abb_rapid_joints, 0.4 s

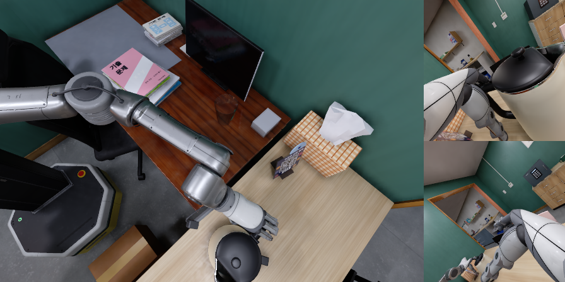R joints 41 30 -14 90 -86 40 -140, 681 -31 375, -8 100 -5, 99 9 11, 104, tips 9 -10 133, 25 112 135, 7 113 135, -11 113 131. L joints 53 72 -55 48 -100 30 -168, 775 655 148, 26 10 -96, -90 -34 -28, 104, tips 9 10 133, 25 -113 135, 6 -113 135, -11 -113 131. Torso joints 630. Camera 696 566 780, -28 28 -92, 69 72 1
T_ROB_R: MoveAbsJ [40.9,30.0,-14.3,89.6,-85.6,40.4,-140.1], vmax, fine, tool0;
T_ROB_R: g_MoveTo 103.7;
T_ROB_R: Set_thumb [8.8,-9.9,133.1];
T_ROB_R: Set_index [24.9,112.2,134.9];
T_ROB_R: Set_middle [6.5,112.7,135.4];
T_ROB_R: Set_ring [-11.4,113.1,131.4];
T_ROB_L: MoveAbsJ [52.8,72.1,-54.6,47.6,-100.1,30.1,-168.1], vmax, fine, tool0;
T_ROB_L: g_MoveTo 103.7;
T_ROB_L: Set_thumb [8.8,9.9,133.1];
T_ROB_L: Set_index [25.0,-112.7,134.8];
T_ROB_L: Set_middle [6.5,-112.6,135.3];
T_ROB_L: Set_ring [-11.4,-113.3,131.3];
Set_torso [629.9];

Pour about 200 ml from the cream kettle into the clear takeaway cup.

T_ROB_L: MoveAbsJ [50.4,79.4,-55.3,56.9,-99.9,37.9,-151.9], vmax, fine, tool0;
T_ROB_L: Set_index [24.3,-111.5,135.4];
